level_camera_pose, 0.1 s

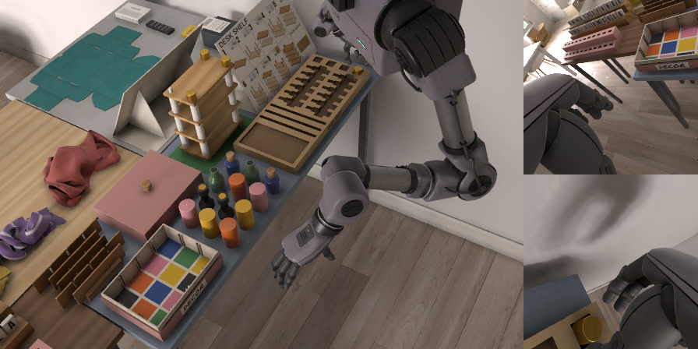R 228 1295 1673, -1 99 -14, 100 0 -5, 45, tips 15 17 124, 23 77 125, 5 76 125, -11 40 66, -27 38 59. L -7 1055 671, 8 100 -5, 97 -7 23, 96, tips 15 12 123, 26 -105 124, 5 -106 125, -16 -106 122, -40 -102 103. Base. Camera 1377, -7 75 66, 100 9 0
R557824668499599486600500495045t500500500i500500500m500500500r500500500l500500500 L498764418508600495597493523096t500500500i500500500m500500500r500500500l500500500 B500500500

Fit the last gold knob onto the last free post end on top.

R557826668499599487600500495044i500499500m500499500
